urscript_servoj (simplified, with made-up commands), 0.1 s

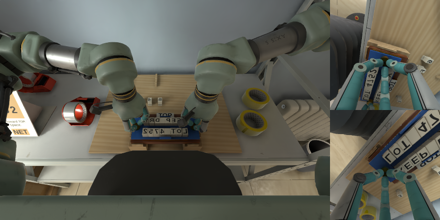R joints 111 30 -108 135 -107 86 -119, 334 -106 1008, 0 0 -100, 96 28 0, 8, tips 0 -12 147, 11 6 146, -10 6 146. L joints 96 31 -90 135 -119 108 116, 335 104 1009, 0 0 -100, 68 73 0, 9, tips 0 12 147, 11 -7 146, -11 -7 147. Torso joints 393. Base. Head 0 54. Camera 99 0 1418, 58 0 -81, 0 -100 0
right: servoj([1.9379, 0.5149, -1.8862, 2.3637, -1.8733, 1.4973, -2.0819])
right: rq_move(240)
right: set_thumb([0.000, -0.012, 0.147])
right: set_index([0.011, 0.006, 0.146])
right: set_middle([-0.010, 0.006, 0.146])
left: servoj([1.6731, 0.5467, -1.5707, 2.3541, -2.0753, 1.8793, 2.0283])
left: rq_move(238)
left: set_thumb([0.000, 0.012, 0.147])
left: set_index([0.011, -0.007, 0.146])
left: set_middle([-0.011, -0.007, 0.147])
set_torso([0.393])
set_base([0.000, 0.000, 0.0000])
set_head([-0.0002, 0.9438])

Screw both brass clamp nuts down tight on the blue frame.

right: servoj([1.9774, 0.5010, -1.9445, 2.3640, -1.8467, 1.4275, -2.7115])
right: rq_move(239)
right: set_index([0.011, 0.007, 0.146])
right: set_middle([-0.011, 0.006, 0.146])
left: servoj([1.5894, 0.5449, -1.4854, 2.3573, -2.1514, 1.9914, 2.6344])
left: rq_move(239)
left: set_index([0.011, -0.006, 0.146])
left: set_middle([-0.012, -0.007, 0.147])
set_base([0.000, 0.000, 0.0003])
